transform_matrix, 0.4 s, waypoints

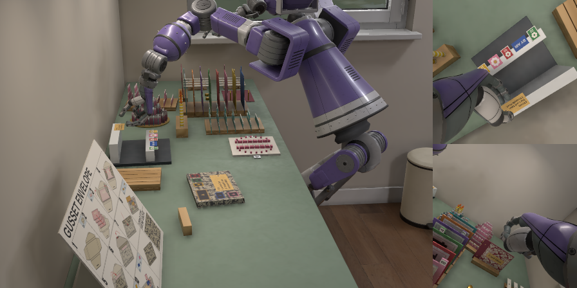R 541 -80 272, 25 24 -94, 68 64 35, 0, tips 33 78 94, 28 110 121, 5 40 64, -10 38 59. L 455 539 107, 59 61 -54, 38 38 84, 23, tips 15 -28 124, 24 -66 125, 7 -66 125, -10 -41 66. Base. Camera -923 1726 730, 59 -72 -37, -78 -63 -1
right matrix: -0.685 0.684 0.252 0.541 0.729 0.642 0.237 -0.080 0.000 0.346 -0.938 0.272; gripper: 0.000; thumb: 0.033 0.078 0.094; index: 0.028 0.110 0.121; middle: 0.005 0.040 0.064; ring: -0.010 0.038 0.059
left matrix: -0.717 0.375 0.588 0.455 0.697 0.384 0.605 0.539 0.001 0.844 -0.537 0.107; gripper: 0.023; thumb: 0.015 -0.028 0.124; index: 0.024 -0.066 0.125; middle: 0.007 -0.066 0.125; ring: -0.010 -0.041 0.066
base: 0.000 0.000 0.000

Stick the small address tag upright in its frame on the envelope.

right thumb: 0.033 0.078 0.095; index: 0.028 0.109 0.122
left matrix: -0.717 0.360 0.596 0.460 0.697 0.368 0.616 0.544 0.002 0.857 -0.515 0.088; gripper: 0.022
